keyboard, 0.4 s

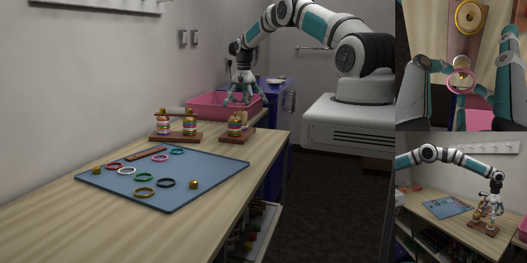R 202 300 1561, 0 100 -1, -36 1 93, 54, tips 0 -37 138, 105 -34 136, 20 28 135, -20 27 135, -102 -33 138. Base. Camera 443, 0 27 96, 100 0 0

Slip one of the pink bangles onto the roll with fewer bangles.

> f17 x15
